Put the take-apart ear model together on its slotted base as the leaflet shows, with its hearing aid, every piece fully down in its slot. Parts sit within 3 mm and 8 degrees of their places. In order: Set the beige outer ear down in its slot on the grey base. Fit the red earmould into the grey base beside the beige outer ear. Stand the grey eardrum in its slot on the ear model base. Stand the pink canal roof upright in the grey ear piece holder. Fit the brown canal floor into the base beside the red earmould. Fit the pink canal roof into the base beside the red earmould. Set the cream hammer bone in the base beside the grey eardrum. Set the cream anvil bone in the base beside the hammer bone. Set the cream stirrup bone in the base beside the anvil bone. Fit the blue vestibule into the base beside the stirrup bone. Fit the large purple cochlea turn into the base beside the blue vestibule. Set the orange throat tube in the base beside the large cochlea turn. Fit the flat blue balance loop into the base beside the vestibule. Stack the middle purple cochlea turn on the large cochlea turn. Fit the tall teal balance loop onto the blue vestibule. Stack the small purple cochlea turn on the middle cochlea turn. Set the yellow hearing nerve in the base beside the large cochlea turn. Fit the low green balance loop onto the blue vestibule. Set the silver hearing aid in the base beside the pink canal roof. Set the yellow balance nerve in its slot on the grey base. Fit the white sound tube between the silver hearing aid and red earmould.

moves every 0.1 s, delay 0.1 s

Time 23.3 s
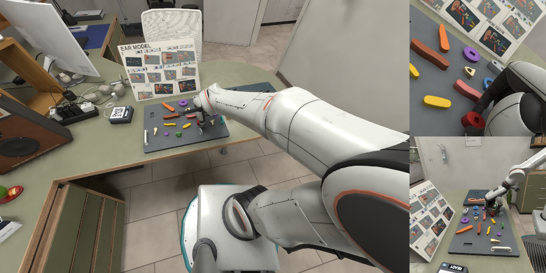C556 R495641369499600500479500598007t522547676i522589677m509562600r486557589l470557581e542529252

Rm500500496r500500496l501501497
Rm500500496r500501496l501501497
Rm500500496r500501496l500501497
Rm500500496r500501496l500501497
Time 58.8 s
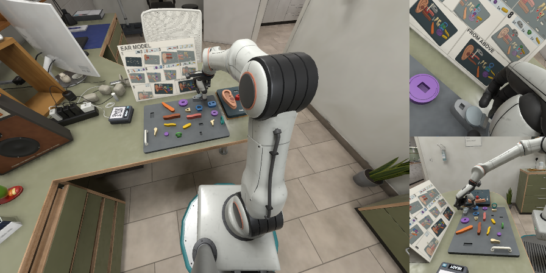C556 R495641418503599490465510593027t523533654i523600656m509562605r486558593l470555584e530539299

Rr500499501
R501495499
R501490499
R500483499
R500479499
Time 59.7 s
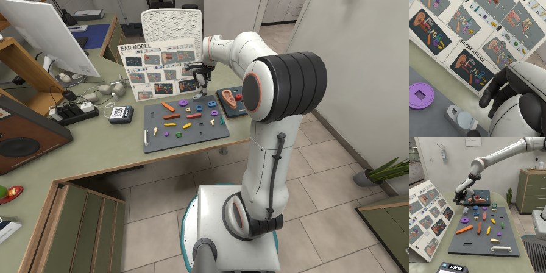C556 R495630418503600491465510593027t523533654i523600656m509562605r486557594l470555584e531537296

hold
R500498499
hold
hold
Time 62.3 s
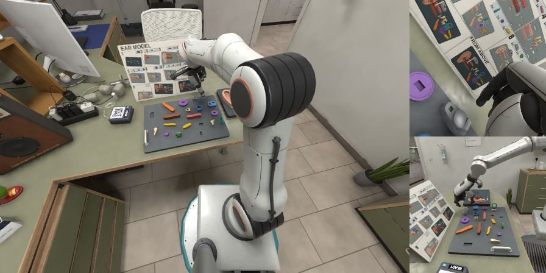C556 R493629418542591505464511593038t521526676i521609678m509562605r486557594l470555584e523537294

R495501498506497482500t500508500i500494500
R495502498506497482500t500502500i500494500
R495501498506497483500t500503500
R496501498506498486500t500501500i500496499
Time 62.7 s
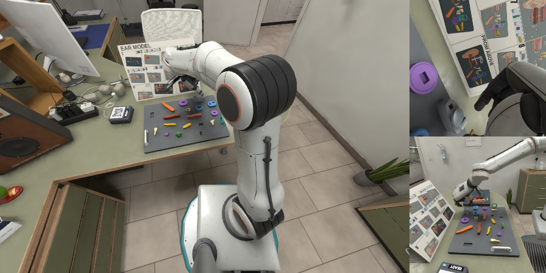C556 R492629418563576515463512592028t521532677i522600678m509562605r486557594l470555584e518539295

R498502498505498489500t500499500i500498500
R499503498503499492500t500501500i500498500
R500505499t500504499i500495499m500500498r500500498l500501499
R500504499t500502500i499500500m500500501r500501500l500500501
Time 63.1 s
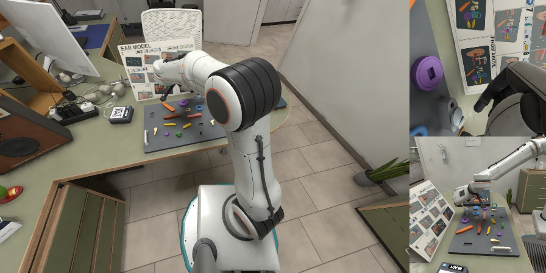C556 R492625415571568519464512592026t521533677i522598678m509562605r486557594l470555584e515535293

Rm500500501r500500501
Rr500500501l501500501
hold
hold
R501501499
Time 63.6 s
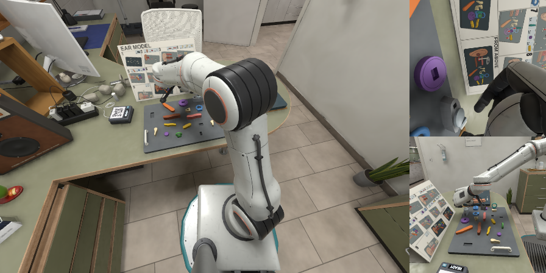C556 R492626415571567519464512592025t521534677i521599678m509562606r486557594l470555585e515536293

R501504499
R502509499499500500500
R502513499499500501500
R501514499499500501500
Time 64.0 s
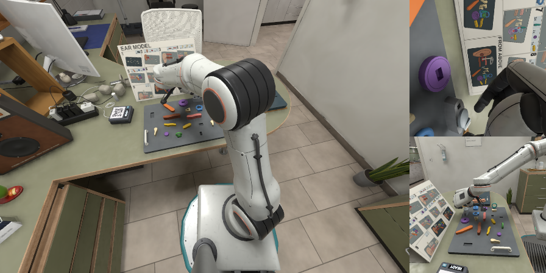C556 R492630415571568518464513592025t521534677i521599678m509562606r486557594l470555585e514536294

R501512499
R501507499
R501502499
hold
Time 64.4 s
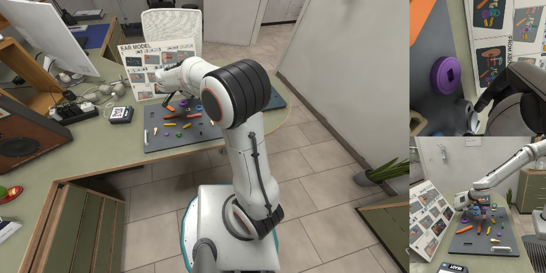C556 R492634414571568518464513592025t521534677i521599678m509562606r486557594l470555585e513537295

hold
Rt500504500i500495500
R500499499t500505500i500494500
Rt500505500i500493500
Rt500504500i500493500
Rt500504500i500497500
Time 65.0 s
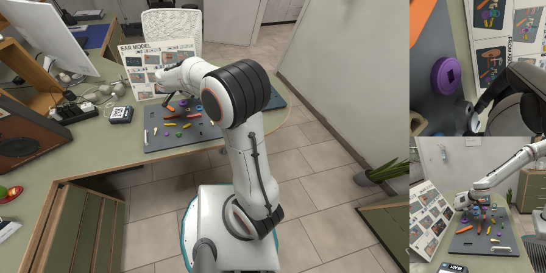C556 R492634414571568518464513592017t521539677i521593679m509562606r486557594l470555585e513537295

Rt500502499i500496498m500500499r500500499l500500499
Rt500506499i501493498m500500496r500500496l500500496
Rm500499495l501500496
Rt501507499m500500495r500500496l501501496
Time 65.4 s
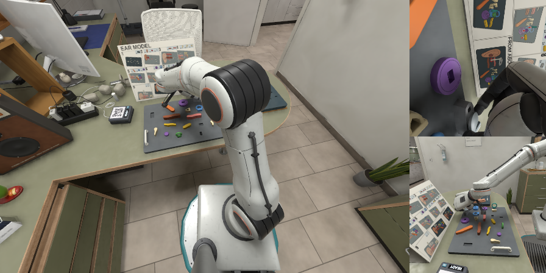C556 R492634414571568518464513592016t521539677i522591678m509562602r486557591l470556582e513537296

Rm500500495r500500496l501501496
Rm500500495r500500496
Rm500500496r500501496l500501497
Rt500507498m500500496r500501496l500501497
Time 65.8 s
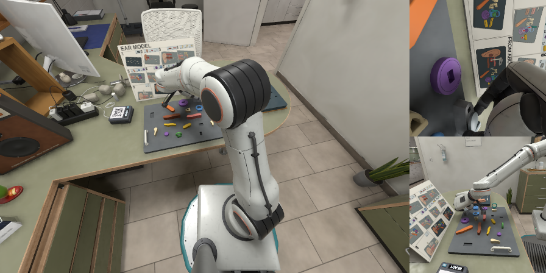C556 R492634414571568518464513592016t522539677i522591678m509562597r486557587l470557578e513537295

hold
Rm500501497r499501497l500501498
R501497499
R501493499
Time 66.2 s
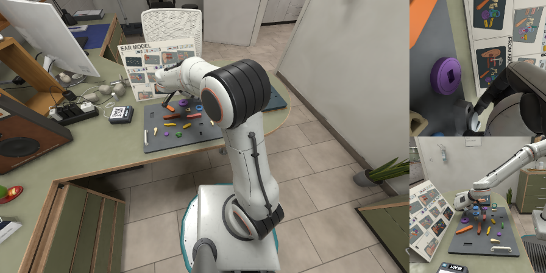C556 R492634414571568518464514592016t521539676i522592678m510563593r486558582l469558575e513537295

R502488499500500501500t501506499i501493498m500501499r500502499
R505482500499500502500
R510477500498500505500
R519477500497500509500
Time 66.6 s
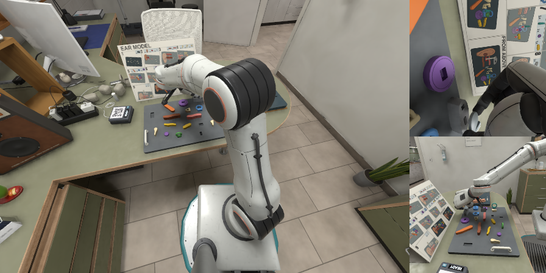C556 R494627414568571517463514592017t522539677i522591678m510564592r486560582l469558574e517535293

R527480501496500513500
R533487501495500516500
R536492501494500518500
R537496502494500518500
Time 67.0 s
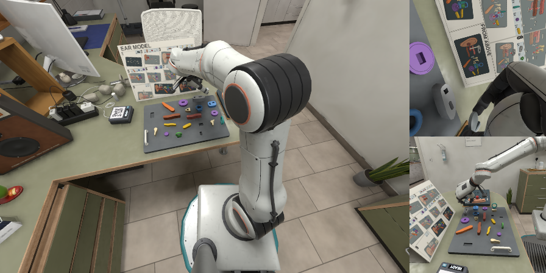C556 R504622415554583513461512591017t522539677i522591678m510564592r486560582l469558574e527530287

R537497502494500518500
R537497502494500518500
R537497502494500518500
R536498502494501518500
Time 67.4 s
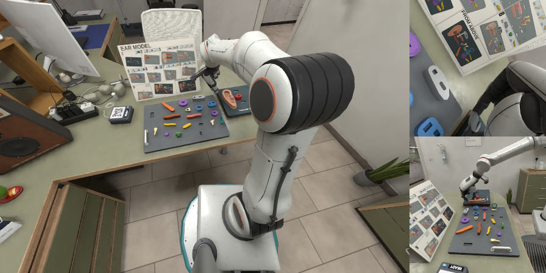C556 R517627418531595505457509590017t522539677i522591678m510564592r486560582l469558574e534534289

R537499502493501518500
R538499502493500518500
R538500502493500518500
R537500502493500518500
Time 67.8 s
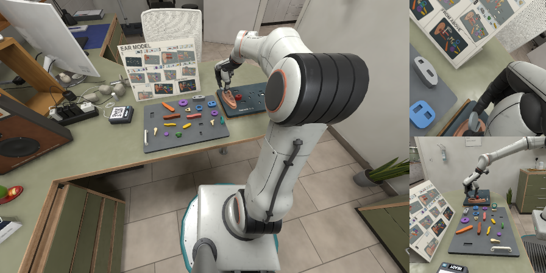C556 R531626419505600496455506589017t522539677i522591678m510564592r486560582l469558574e542536295

R536500503493500518500
R536500502493500518500
R537501502493500518500
R537502502492500518500
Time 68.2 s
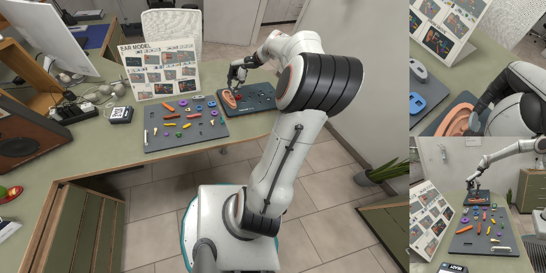C556 R547626420475596486453501588017t522539677i522591678m510564592r486560582l469558574e553543305

R537503502492500518500
R537503502492500518500
R535503501492500518500
R534507501491500517500
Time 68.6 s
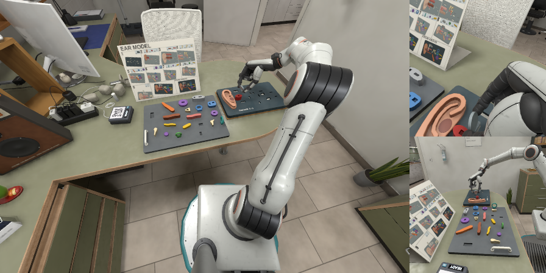C556 R560626420454586478453498588017t522539677i522591678m510564592r486560582l469558574e566556317

R532512501492500516500
R526517501493500513500
R518519500495500510500i500495499
R509517500496500506500
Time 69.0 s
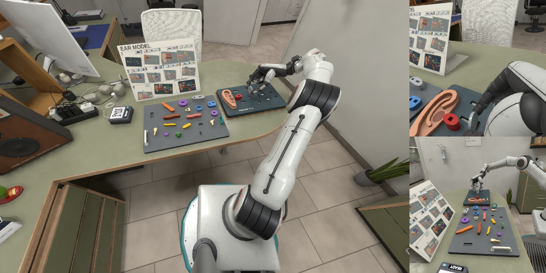C556 R572632421436571470454496589017t522539677i522591678m510564592r486560582l469558574e578573325

R503512499
R500505499
hold
hold
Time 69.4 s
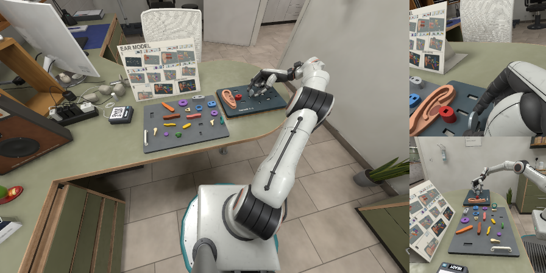C556 R573635420435569469454497589017t522539677i521592678m510564592r486560582l469558574e579576327

hold
hold
R499499499
R498500499
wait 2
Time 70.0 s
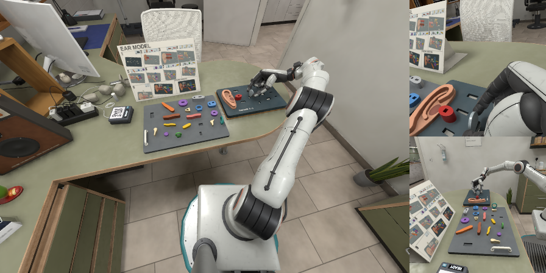C556 R573635421435569469454497589017t522539677i521592678m510564592r486560582l469558574e579576327

hold
R499499499500499501500t500506499i501493499
R499501499
R499503499
R499503498
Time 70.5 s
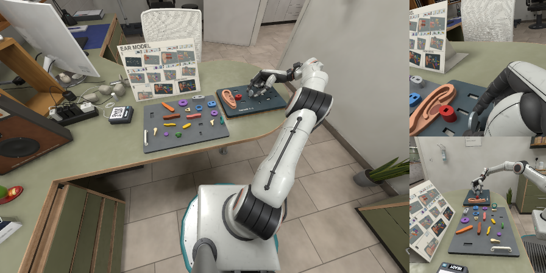C556 R573636420434568468453496588017t522539677i521591679m510564592r486560582l469558574e579577327

R499504499
R500504499
R500504499
R499505499
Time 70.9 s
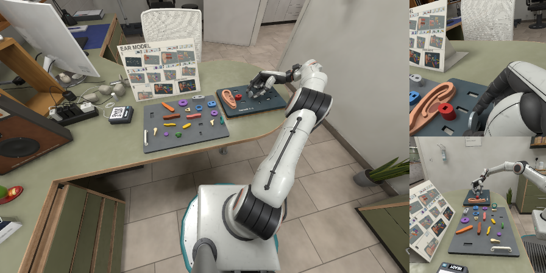C556 R573638420434568468453496588017t521539677i521591679m510564592r486560582l469558574e580577327

R499503499
hold
R500500499501500500500
hold
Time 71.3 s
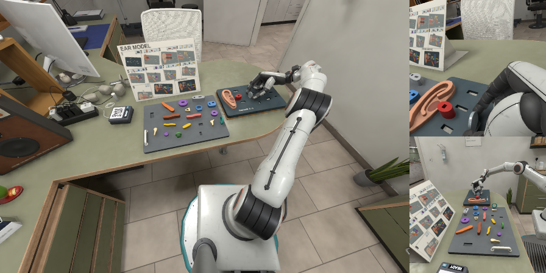C556 R573639420434568468453496588017t522539677i522591679m510564592r486560582l469558574e580577327

hold
R499499499t500503499i500497499
Rt500499500i500501500
R499498499
Rt500498500i500502500
Rt500498500i500502500
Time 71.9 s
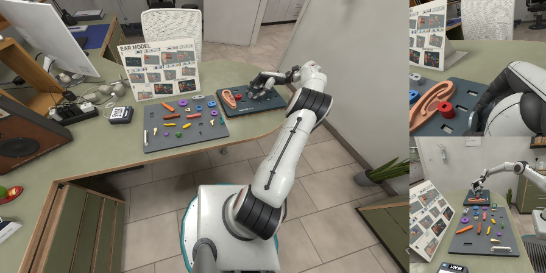C556 R573639420434568468453496588020t522537677i522594679m510564592r486560582l469558574e580577327

Rt500496500i500503500
R500499499i500505500m500498504r500499502l500499502
Rt500499500m500499507r500500505l500500504
R500498499i500502499m499501506r500499505l500499505
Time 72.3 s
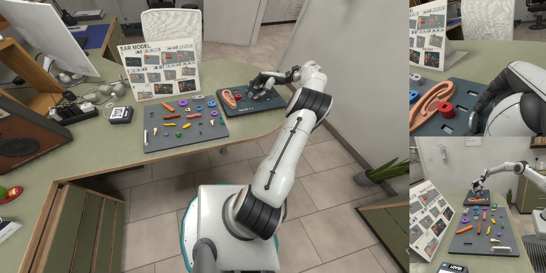C556 R573639420434568468453496588025t522534677i522599679m510562597r486559585l469558577e580577327

R498494499m499501506l500500505
R495490497t500501500i500498500m499501505r500500503l500500502
R487484493501501498500m500500503r500500503l500500502
R478481488502502495500m500500503l501500502
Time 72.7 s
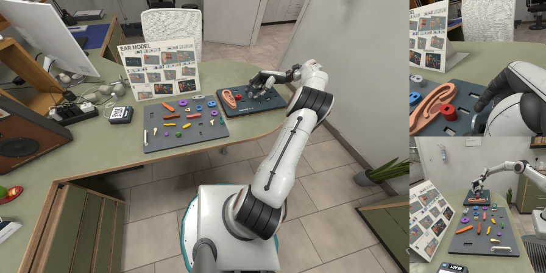C556 R570635419435569469454496588024t522535677i522598678m509563602r486559589l469558581e578572325

R468482484503503493500r500500503
R462487480504504492500m500500502l501499502
R457492477504504491500m500499502r500499502
R453495476504504490500r500499502
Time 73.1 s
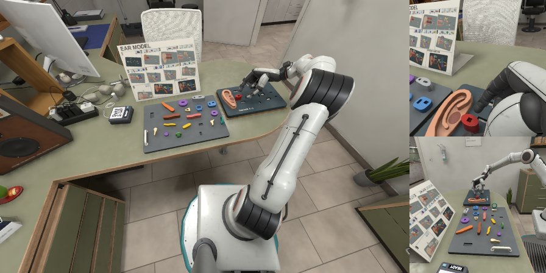C556 R555630412441577476458496591023t522536677i522597678m509562604r486559592l469557583e565551312

R451497475504504490500l501499501
R451498475504505490500m500500501r500499502
R451498475504505490500r500499501
R451498475504505490500
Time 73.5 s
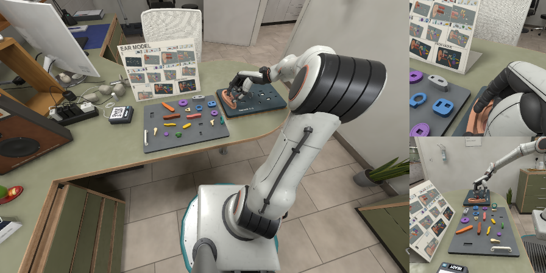C556 R534630402452586485465497594023t522536677i522597678m509562605r486557594l470556584e550536293

R450498474503505489500
R451498475503504489500
R451497476504504490500
R451498476503505490500
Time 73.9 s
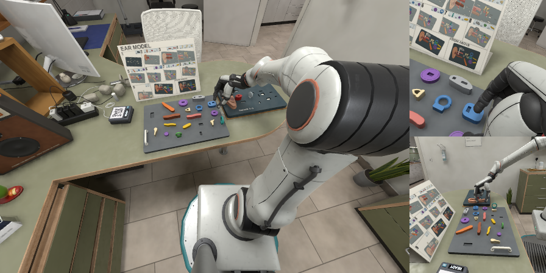C556 R513630393466594492471498596023t522535677i522597678m509562605r486557594l470556584e540530273

R455499477503505490500
R459500479502504491500
R463503482502503493500
R469508486502502495500
